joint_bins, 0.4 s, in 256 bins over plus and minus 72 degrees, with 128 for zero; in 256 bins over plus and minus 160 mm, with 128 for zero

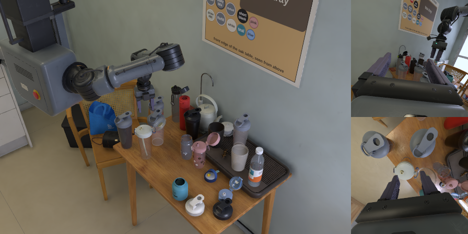R joints 113 43 -126 129 -64 1 -67, 367 -212 308, 0 0 -100, 84 -54 0, 56. L joints 1 72 -78 131 47 23 -149, 311 147 354, 70 -69 17, -70 -71 0, 94. Torso joints 539. Base. Camera -643 -1297 1410, 59 52 -62, 65 -76 -2

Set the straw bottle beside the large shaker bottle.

124 132 129 133 127 122 55 151 128 128 128 128 128 128 128 255 128 128 128 128
